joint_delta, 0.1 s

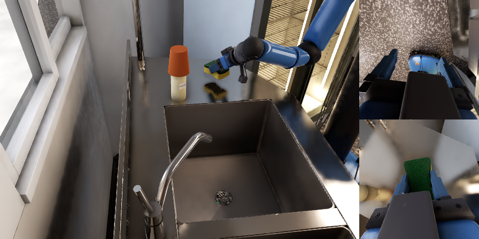R joints 35 15 99 -49 -103 65, 353 -605 366, -38 -64 -67, -88 46 6, 49. L joints 0 49 66 0 -115 0, 683 216 432, 0 0 -100, 0 -100 0, 94. Torso joints 710. Camera 1369 -288 961, -69 -33 -64, -43 90 0

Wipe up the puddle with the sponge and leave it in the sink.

R492500506507503482499
